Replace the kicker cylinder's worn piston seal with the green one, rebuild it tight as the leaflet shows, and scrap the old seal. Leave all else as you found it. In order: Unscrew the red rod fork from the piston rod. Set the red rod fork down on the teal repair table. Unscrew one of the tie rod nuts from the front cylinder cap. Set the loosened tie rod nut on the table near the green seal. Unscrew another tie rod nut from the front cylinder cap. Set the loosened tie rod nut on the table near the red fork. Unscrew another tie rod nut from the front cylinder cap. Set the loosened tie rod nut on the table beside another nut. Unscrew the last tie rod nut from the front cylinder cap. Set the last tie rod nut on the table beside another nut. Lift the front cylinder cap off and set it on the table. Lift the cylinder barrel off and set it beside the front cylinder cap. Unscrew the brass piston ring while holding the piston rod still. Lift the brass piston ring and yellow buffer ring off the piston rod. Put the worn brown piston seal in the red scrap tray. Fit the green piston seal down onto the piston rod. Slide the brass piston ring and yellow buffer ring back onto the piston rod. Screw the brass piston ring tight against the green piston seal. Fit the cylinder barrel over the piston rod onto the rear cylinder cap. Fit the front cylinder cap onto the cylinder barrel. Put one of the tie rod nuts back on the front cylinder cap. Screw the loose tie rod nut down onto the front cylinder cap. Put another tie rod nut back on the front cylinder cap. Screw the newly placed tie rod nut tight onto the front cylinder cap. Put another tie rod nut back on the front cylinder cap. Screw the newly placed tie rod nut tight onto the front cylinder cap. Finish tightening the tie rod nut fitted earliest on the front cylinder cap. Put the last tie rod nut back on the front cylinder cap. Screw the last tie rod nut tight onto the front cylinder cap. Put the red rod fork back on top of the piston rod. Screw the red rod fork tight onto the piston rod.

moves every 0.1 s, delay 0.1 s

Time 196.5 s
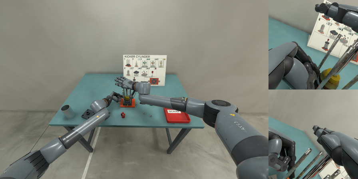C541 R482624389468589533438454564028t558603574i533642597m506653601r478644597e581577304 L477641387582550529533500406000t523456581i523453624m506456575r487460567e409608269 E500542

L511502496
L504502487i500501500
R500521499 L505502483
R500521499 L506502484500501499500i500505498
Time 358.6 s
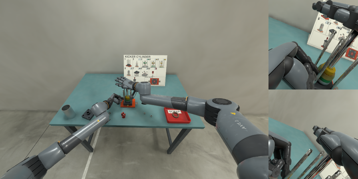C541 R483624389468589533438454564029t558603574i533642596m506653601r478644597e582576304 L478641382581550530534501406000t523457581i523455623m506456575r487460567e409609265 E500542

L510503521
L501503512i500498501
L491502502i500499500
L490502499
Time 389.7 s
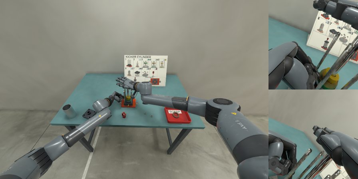C541 R484624390467589532439454564029t558603574i533642596m506653601r478644597e583575305 L479642387582550528532500405000t523459581i522466617m506456575r487460567e411608271 E500542

Li504456511
Li504455511
hold
hold
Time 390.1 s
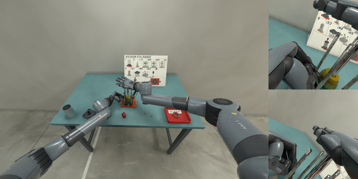C541 R484624390467589532439454564029t558603574i533642596m506653601r478644597e583575305 L479642387582550528532500405000t523459581i522465618m506456575r487460567e411608271 E500542

Li504456511
Lt500499500i502477503
R499519502 L511503508t500499500i502475503
Li502478503
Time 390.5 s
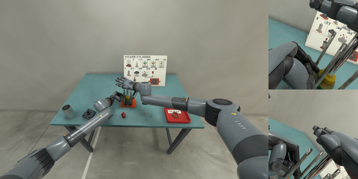C541 R483624389467589533438454564029t558603574i533642596m506653601r478644597e583576305 L481641388582550529533500406000t523457581i524448625m506456575r487460567e413610271 E500542

R500519502 L506503507t500498499i502477503e500498504
L501503505i502478503e496496502
L495503504499500500500i502479503e493495500
R499519502 L488503502i502480503
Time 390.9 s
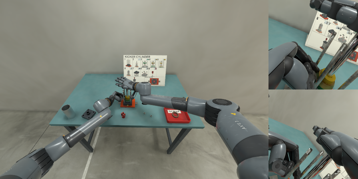C541 R482624389467589533438454564029t558603574i533642596m506653601r478644597e582576304 L479641387582550529533500406000t523456581i524447626m506456575r487460567e410608270 E500542

R498519501 L479502500
R498519501 L470500498
R497518501 L472494499i501487501
L479491500i499509498
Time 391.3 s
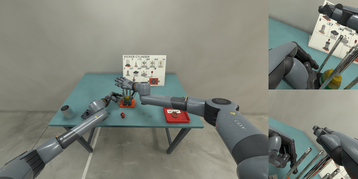C541 R482624388468589533438454564029t558603574i533642596m506653601r478644597e581575304 L470640384582550529533500406000t523455580i525434628m506456575r487460567e402604266 E500542

L489492501i499515497
Li499513497
R499518500 Li499508498
L500502504
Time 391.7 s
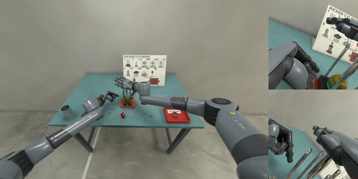C541 R482624388468589533438454564029t558603574i533642596m506653601r478644597e581575304 L466637384582550529533500406000t523455580i524450625m506456575r487460567e399602266 E500542

hold
R500518500 L501502503
Lt500500505i500494502m500500502
Lt499505522i502477505m500497518
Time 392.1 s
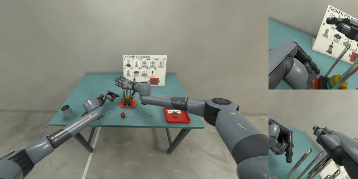C541 R482624389468589533438454564029t558603574i533642596m506653601r478644597e581575304 L467637384582550529533500406000t523455580i524452624m506456575r487460567e399602266 E500542

Lt496525540i504461504m500483538
Lt495548537i504453499m500452545
Lt495550520i503468496m500441530
Lt498534503i502478495m500462511
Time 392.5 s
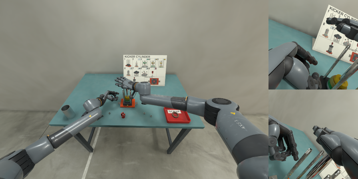C541 R482624389468589533438454564029t558603574i533642596m506653601r478644597e581575304 L467637384582550529533500406054t519488624i528408627m506427621r487460567e399602266 E500542

Lt499516497i501490497m500478500
R499518499
hold
Lt500499500i500505501m500502500
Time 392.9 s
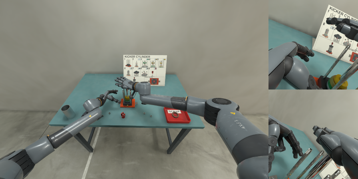C541 R482624388468589533438454564029t558603574i533642596m506653601r478644597e581575304 L467637384582550529533500406096t517512622i529394623m506394625r487460567e399602266 E500542

R499514499 L495498500499499501500t500493501i499510501m500505500
R499508499 L488492497499497502500t500491501m500505500
R499503499 L478488493498496503500m500505500
R499497498 L469486488498496504500m500505500
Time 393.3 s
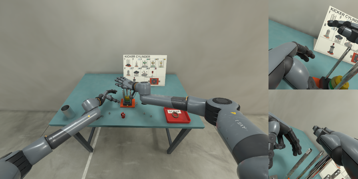C541 R482624388468589532438454564029t558603574i533642596m506653601r478644597e582575303 L463634382580552531536500407087t517505623i528404624m506398625r487460567e396600262 E500542

R499492498 L458484483498496504500m500504500
R500488499 L450485479498496503500
R500483498 L446487477498497503500
R502479498e507482503 L445489477498497503500e472457474
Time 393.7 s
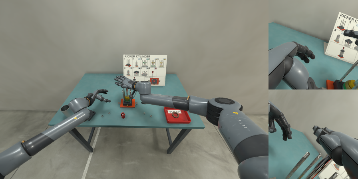C542 R482620387467588533439453563029t558603574i533642596m506653601r478644597e584573303 L444628374575557534542499409083t517503623i528404624m506403625r487460567e383588251 E500542

R514482492 L445490477499498502500
R530489485 L445492477499498502500
R545498478 L444491477498498502500
R552504473 L445491477498498503500
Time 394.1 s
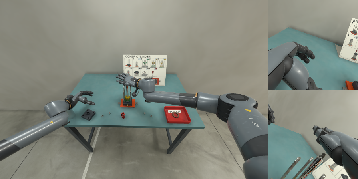C542 R491614382467588534439452563029t558603574i533642596m506653601r478644597e596568298 L420624364571561536545499411083t517503623i528404624m506403625r487460567e375569240 E500542

R555502472499500499500 L445492477499497503500
R556495473498501498500 L444494477499497502500
R553484476496503497500 L444495477498497503500
R550475479494504496500 L445497477498496503500
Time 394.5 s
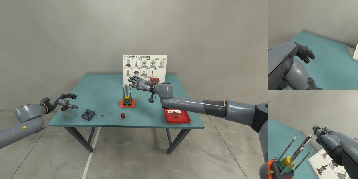C542 R514613370469589533439454565029t558603574i533642596m506653601r478644597e614560283 L395620354567564537549499413083t517503623i528404624m506403625r487460567e373552233 E500542

R543472483494504496500 L452500480498496503500
R537474486495504496500 L459503483498496504500
R528479490495503496500e506456480 L470506488498496504500
R519486493e501468487 L480508492498496503500
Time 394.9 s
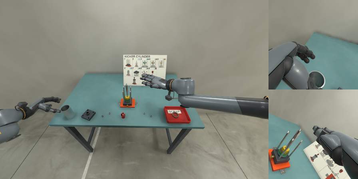C542 R532601363476593529441462571029t558603574i533642596m506653601r478644597e620539272 L375621346561569539554500416083t517503623i528404624m506403625r487460567e374546230 E500542

R510492496498501499500 L489506496
R504498499
hold
hold
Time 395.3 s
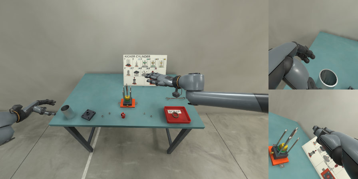C542 R536598362477594527441465573029t558603574i533642596m506653601r478644597e620535270 L371622345559570540557500418083t517503623i528404624m506403625r487460567e374546229 E500542

hold
hold
L500499499
L501498498
hold
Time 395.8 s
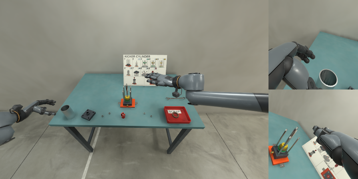C542 R536598362478594527441465573029t558603574i533642596m506653601r478644597e620535270 L371622344559570540557500418083t517503623i528404624m506403625r487460567e374546229 E500542

hold
hold
L504504502t500497500i500503500m500503500
L508509505500500501500t500494501i500504501m500502500r500500499
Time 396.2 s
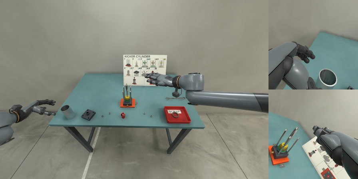C542 R536598362478594527441465573029t558603574i533642596m506653601r478644597e620535270 L372622344559571540557500418083t517503623i528404624m506403625r487460567e374547229 E500542

L512515508t500497500i500502500m500502500
L515519511m500502500
L515518511
L514516510m500501500
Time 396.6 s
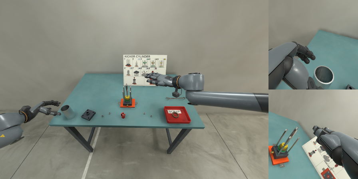C542 R536598362478594527441465573029t558603574i533642596m506653601r478644597e620535270 L377629348558571540556500417076t517499623i528407624m506406625r487460566e373556230 E500542

L511514507
L509510505
L505505503
L502501501501500500500
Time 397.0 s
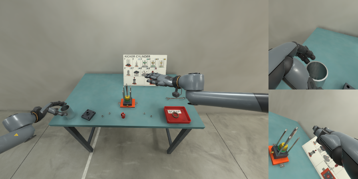C542 R536598362478594527441465573029t558603574i533642596m506653601r478644597e620535270 L382634351558571540557500418077t517500623i528407624m506406625r487460566e374562231 E500542

L500500500
hold
Lt500495500i500504500m500503500
Lt500493500i499507500m500505500
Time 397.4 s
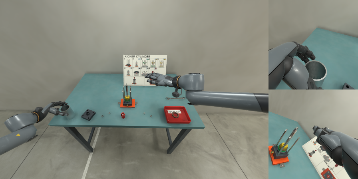C542 R536598362478594527441465573029t558603574i533642596m506653601r478644597e620535270 L382634351558571540557501418075t517499623i528407624m506407625r487460566e374563231 E500542

Lt500493500m500505500
Lt500494500i499506500m500505500
Lt500494500i499506500m500505500
Lt500494500i499506500m500505500
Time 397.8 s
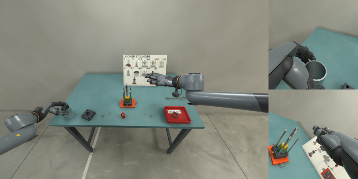C542 R536598362478594527441465573029t558603574i533642596m506653601r478644597e620535270 L382634351558571540557501418059t517490623i527416624m506414625r487460566e374563231 E500542

Li499506500m500505500
Lt500496500i499505500m500505500
Lt500501500i500500501m500505500
Lm500505500
Lt500495500i500503500m500502500
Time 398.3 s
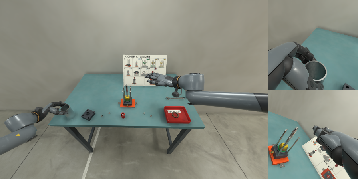C542 R536598362478594527441465573029t558603574i533642596m506653601r478644597e620535270 L382634351558571540557501418053t517489623i527419625m506419625r487460566e374563231 E500542

Lt500484499i499508499m500505499r500500498
Lt501475496i499511498m500509497r500500497
Lt502475496i499511498m500510497
Lt502475495i499513498m500512497r500500497
Lr500500497
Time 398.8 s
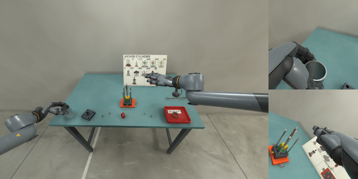C542 R536598362478594527441465573029t558603574i533642596m506653601r478644597e620535270 L382634351558571540557500418049t517486623i527421625m506420624r487460563e374563231 E500542

hold
Lr500500497
hold
L500498500
L501491500500501500500r500499498
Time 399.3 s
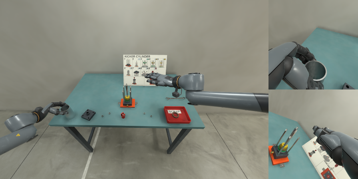C542 R536598362478594527441465573029t558603574i533642596m506653601r478644597e620535270 L382634351558571540557500418049t517486623i526421625m506420624r487460559e374562231 E500542

L504482501500502500500
L515474505500506500500
L528468510500510500500r500499499
L540465514500511500500
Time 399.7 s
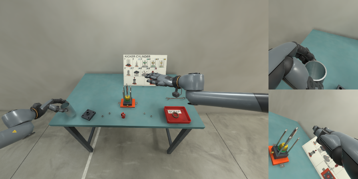C542 R536598362478594527441465573029t558603574i533642596m506653601r478644597e620535270 L389624353561571535549501413049t516486623i526421625m506420624r487458557e373551235 E500542

L546467515500510500500
L540474512500507500500
L530480509500505500500
L526484508500504500500
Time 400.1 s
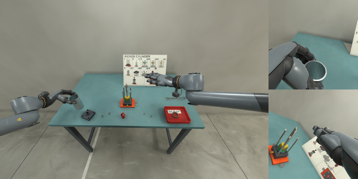C542 R536598362478594527441465573029t558603574i533642596m506653601r478644597e620535270 L406613358565571528539500408049t516486623i526421625m506420624r487458557e374542242 E500542

L525484508500503500500
L526485508500503500500
L525485508500503500500
L525486508500503500500
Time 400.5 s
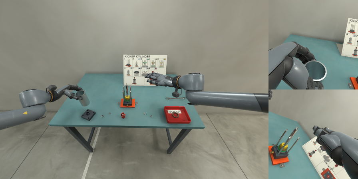C542 R536598362478594527441465573029t558603574i533642596m506653601r478644597e620535270 L417607362566571525535500406049t516486623i526421625m506420624r487458557e375539246 E500542

L525486508500503500500e503492512
L530483510500503500500t504476495r500499499
L543476514500504500500
L553473517500505500500
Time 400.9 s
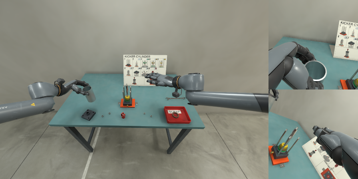C542 R536599362478594527441465573029t558603574i533642596m506653601r478644597e621535270 L431600366567571521530500405049t517486623i527421625m506420624r486457556e377537253 E500542

L556470518500506501500
L555470518500506501500
L556470518501506500500e513499535
L555472518501506500500
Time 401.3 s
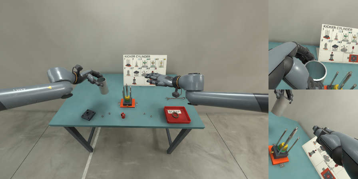C542 R536599362478594527441465573029t558603574i533642596m506653601r478644597e620535270 L455587374569571515521500402049t518486623i527421625m506420624r486457556e381537266 E500542

L555474518500507500500
L554477517500509500500
L548483516501510500500
L538490513501509500500e522494527
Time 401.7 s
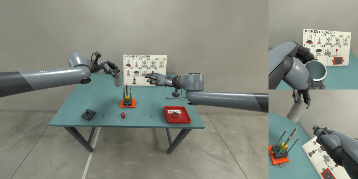C542 R536598362478594527441465573029t558603574i533642596m506653601r478644597e620535270 L478578381570571506508500400049t518486623i527421625m506420624r486457556e390536282 E500542

L527496510501508500500e518497521
L515499506500506500500e511499512
L505500502500503500500
hold
